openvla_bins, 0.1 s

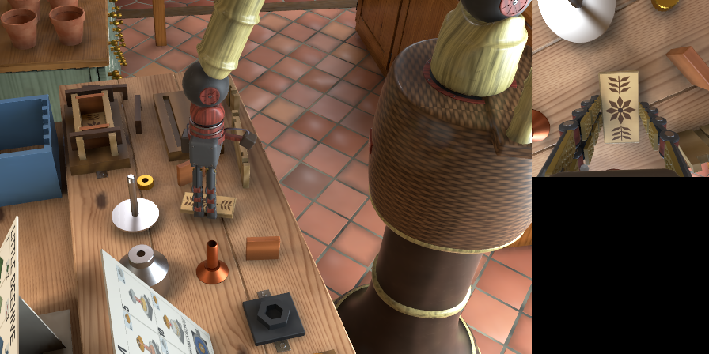R -118 44 1295, -5 75 66, 11 -65 75, 53. Base. Camera 941, 5 -75 -66

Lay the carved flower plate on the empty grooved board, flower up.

127 113 126 127 138 137 80 128 128 128
